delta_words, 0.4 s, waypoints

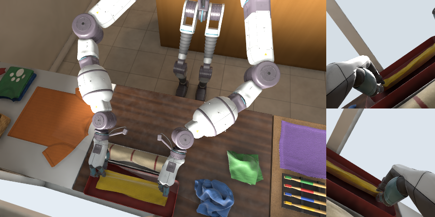R -349 976 164, -11 90 -42, -24 -44 -87, 0, tips 21 46 154, 31 65 156, 5 64 155. L -58 977 91, -14 90 -42, 29 44 85, 0, tips 17 -49 153, 28 -65 156, 5 -65 154. Base. Camera 1812, -6 89 45, 100 7 0

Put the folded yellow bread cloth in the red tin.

R right 1 down 8 away 8 tipaway 6 tipright 1t504535485i498475489m502489494 L right 4 down 10 away 7 tipaway 6 tipright 2t508468486i500524490m501509495 B500500500
